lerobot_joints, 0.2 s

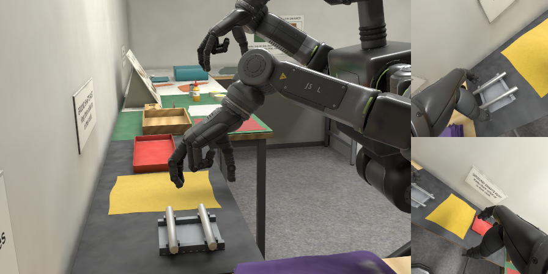R joints 132 15 -79 100 -93 99 -97, 442 26 1100, 0 0 -100, 100 3 0, 83, tips 15 -3 124, 23 93 126, 6 97 125, -10 40 66, -21 38 60. L joints 94 70 -69 113 68 -78 46, 522 334 924, 0 0 -100, -100 -6 0, 83, tips 15 3 124, 23 -93 126, 6 -97 125, -10 -40 66, -21 -39 60. Torso joints 178. Base. Camera 571 1098 1212, -7 -96 -26, -100 8 -3
{"right_j1.pos": 132.0, "right_j2.pos": 14.8, "right_j3.pos": -79.0, "right_j4.pos": 99.5, "right_j5.pos": -92.8, "right_j6.pos": 99.5, "right_j7.pos": -97.3, "right_grip.pos": 86, "right_thumb_x.pos": 15.3, "right_thumb_y.pos": -3.0, "right_thumb_z.pos": 124.4, "right_index_x.pos": 23.4, "right_index_y.pos": 92.7, "right_index_z.pos": 125.6, "right_middle_x.pos": 5.8, "right_middle_y.pos": 97.0, "right_middle_z.pos": 125.3, "right_ring_x.pos": -9.7, "right_ring_y.pos": 40.1, "right_ring_z.pos": 66.2, "right_little_x.pos": -21.2, "right_little_y.pos": 38.5, "right_little_z.pos": 60.1, "left_j1.pos": 93.9, "left_j2.pos": 70.3, "left_j3.pos": -69.5, "left_j4.pos": 112.9, "left_j5.pos": 67.6, "left_j6.pos": -78.4, "left_j7.pos": 45.6, "left_grip.pos": 86, "left_thumb_x.pos": 15.3, "left_thumb_y.pos": 3.0, "left_thumb_z.pos": 124.4, "left_index_x.pos": 23.5, "left_index_y.pos": -92.7, "left_index_z.pos": 125.6, "left_middle_x.pos": 5.9, "left_middle_y.pos": -96.8, "left_middle_z.pos": 125.3, "left_ring_x.pos": -9.5, "left_ring_y.pos": -40.4, "left_ring_z.pos": 66.3, "left_little_x.pos": -21.2, "left_little_y.pos": -39.4, "left_little_z.pos": 59.6, "t1.pos": 178.0, "forward.pos": 0.0, "left.pos": 0.0, "turn_left.pos": 0.0}

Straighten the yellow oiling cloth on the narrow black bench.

{"right_j1.pos": 128.0, "right_j2.pos": 14.8, "right_j3.pos": -81.0, "right_j4.pos": 101.5, "right_j5.pos": -96.5, "right_j6.pos": 95.3, "right_j7.pos": -98.6, "right_grip.pos": 65, "right_thumb_x.pos": 15.3, "right_thumb_y.pos": 9.0, "right_thumb_z.pos": 124.3, "right_index_x.pos": 23.5, "right_index_y.pos": 81.7, "right_index_z.pos": 125.6, "right_middle_x.pos": 5.8, "right_middle_y.pos": 85.0, "right_middle_z.pos": 125.3, "right_ring_x.pos": -9.8, "right_ring_y.pos": 40.2, "right_ring_z.pos": 66.2, "right_little_x.pos": -21.3, "right_little_y.pos": 38.5, "right_little_z.pos": 59.8, "left_j1.pos": 93.4, "left_j2.pos": 70.4, "left_j3.pos": -69.6, "left_j4.pos": 113.1, "left_j5.pos": 67.2, "left_j6.pos": -77.9, "left_j7.pos": 45.8, "left_grip.pos": 64, "left_thumb_x.pos": 15.3, "left_thumb_y.pos": -9.0, "left_thumb_z.pos": 124.4, "left_index_x.pos": 23.5, "left_index_y.pos": -81.7, "left_index_z.pos": 125.6, "left_middle_x.pos": 5.9, "left_middle_y.pos": -84.8, "left_middle_z.pos": 125.3, "left_ring_x.pos": -9.5, "left_ring_y.pos": -39.8, "left_ring_z.pos": 66.6, "left_little_x.pos": -21.1, "left_little_y.pos": -39.5, "left_little_z.pos": 59.6, "t1.pos": 177.9, "forward.pos": 0.0, "left.pos": 0.0, "turn_left.pos": 0.0}
